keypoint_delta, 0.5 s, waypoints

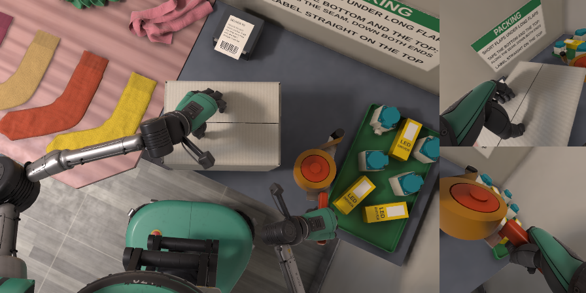R 263 1113 -62, 21 97 -8, 95 -19 24, 0, tips 38 73 95, 19 33 99, 6 30 76, -8 25 74, -18 27 82. L -30 950 176, 13 99 -5, -57 3 -82, 60, tips 15 -9 124, 21 -84 125, 4 -84 125, -13 -85 122, -28 -87 109. Base. Camera 1199, -1 99 12, 100 1 0

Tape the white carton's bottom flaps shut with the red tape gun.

R566415570510497494504499507t498513484i499496497m500501498r499501497l502500499 L500507499503499504498500497t501498499i500501500m500499501r500500500l500500500 B500500500
